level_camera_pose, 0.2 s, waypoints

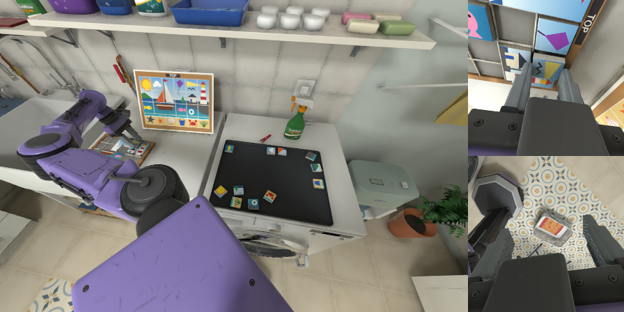R 519 144 -373, 0 100 0, 64 0 -77, 94. L -462 565 522, 35 94 -8, 22 0 98, 36. Base. Head 50 52. Camera 608, 0 79 61, 100 0 0
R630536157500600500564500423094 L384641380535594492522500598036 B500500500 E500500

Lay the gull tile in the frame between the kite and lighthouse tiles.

L384642380534594492522500598026 E499500
